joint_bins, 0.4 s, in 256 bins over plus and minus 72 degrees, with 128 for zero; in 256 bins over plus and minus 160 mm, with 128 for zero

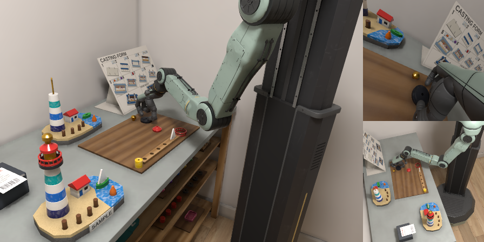R joints 92 18 85 7 -68 -13, 100 -609 23, -1 3 -100, 17 -98 -4, 30, tips 22 23 130, 22 90 131, 8 53 90, -13 49 80. Torso joints 702. Base. Camera 692 549 634, -51 -74 -43, -84 54 6

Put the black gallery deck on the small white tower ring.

128 128 124 128 131 128 66 128 128 128 128 128 128 128 128 128 128 128 128 128 128 128 128
